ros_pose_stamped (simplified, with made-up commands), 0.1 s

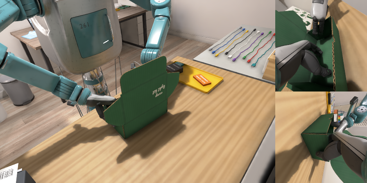R 483 -207 44, 66 -9 -75, 19 98 5, 4, tips 17 38 123, 23 56 124, 4 58 122. L 491 -74 17, 1 -1 -100, -40 92 -1, 68, tips 17 -4 124, 21 -87 126, 4 -87 125. Base. Camera 901 -465 537, -59 54 -60, 72 69 -8
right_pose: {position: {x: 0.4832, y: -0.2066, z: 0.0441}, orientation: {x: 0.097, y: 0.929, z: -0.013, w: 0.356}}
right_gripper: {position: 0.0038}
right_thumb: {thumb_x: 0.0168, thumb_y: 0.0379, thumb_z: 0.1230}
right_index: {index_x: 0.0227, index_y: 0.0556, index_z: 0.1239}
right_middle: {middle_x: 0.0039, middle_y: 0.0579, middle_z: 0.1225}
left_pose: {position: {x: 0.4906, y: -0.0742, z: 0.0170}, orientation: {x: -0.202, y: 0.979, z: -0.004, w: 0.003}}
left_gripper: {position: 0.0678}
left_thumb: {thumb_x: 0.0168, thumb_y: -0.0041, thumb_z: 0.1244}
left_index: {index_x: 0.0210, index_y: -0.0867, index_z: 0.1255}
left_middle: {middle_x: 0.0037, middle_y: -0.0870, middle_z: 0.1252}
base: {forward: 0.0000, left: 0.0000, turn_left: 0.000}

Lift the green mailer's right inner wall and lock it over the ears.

right_pose: {position: {x: 0.4845, y: -0.2051, z: 0.0421}, orientation: {x: 0.096, y: 0.930, z: -0.012, w: 0.355}}
right_gripper: {position: 0.0000}
right_thumb: {thumb_x: 0.0148, thumb_y: 0.0609, thumb_z: 0.1130}
right_index: {index_x: 0.0197, index_y: 0.0415, index_z: 0.1179}
right_middle: {middle_x: 0.0049, middle_y: 0.0539, middle_z: 0.1205}
left_pose: {position: {x: 0.4860, y: -0.0697, z: -0.0001}, orientation: {x: -0.196, y: 0.981, z: 0.001, w: -0.001}}
left_gripper: {position: 0.0528}
left_thumb: {thumb_x: 0.0109, thumb_y: -0.0110, thumb_z: 0.1244}
left_index: {index_x: 0.0212, index_y: -0.0871, index_z: 0.1258}
left_middle: {middle_x: 0.0049, middle_y: -0.0893, middle_z: 0.1271}
